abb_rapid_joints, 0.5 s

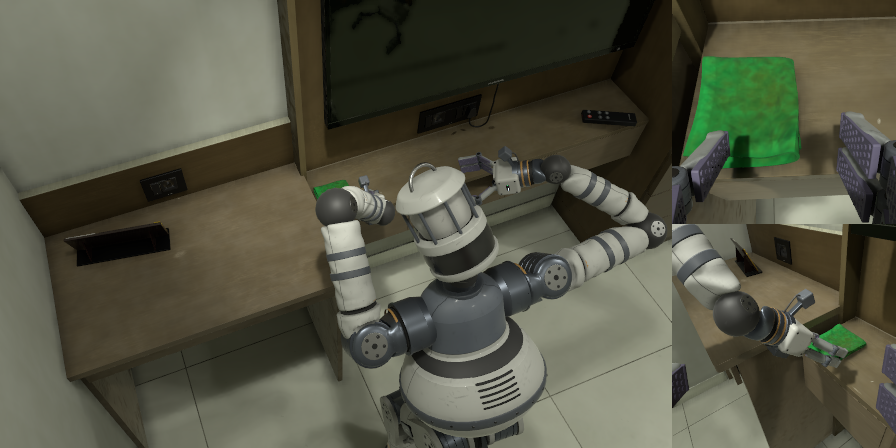R joints 154 93 81 139 127 44 -6, 344 -153 221, 46 81 -36, 84 -53 -13, 120. L joints 155 -1 37 109 58 43 126, 539 34 4, 73 -3 -69, -4 -100 0, 75. Torso joints 365. Camera -494 500 1462, 55 -21 -81, -37 -93 -1
T_ROB_R: MoveAbsJ [154.0,92.9,81.3,138.5,127.2,43.5,-6.5], vmax, fine, tool0;
T_ROB_R: g_MoveTo 120.0;
T_ROB_L: MoveAbsJ [155.3,-1.0,36.9,109.2,58.0,42.7,125.7], vmax, fine, tool0;
T_ROB_L: g_MoveTo 75.3;
Set_torso [365.1];

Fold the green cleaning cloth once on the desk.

T_ROB_R: MoveAbsJ [153.9,93.0,81.2,138.5,127.4,43.5,-6.8], vmax, fine, tool0;
T_ROB_L: MoveAbsJ [149.1,-3.5,36.0,103.1,58.2,42.6,125.8], vmax, fine, tool0;
T_ROB_L: g_MoveTo 50.2;
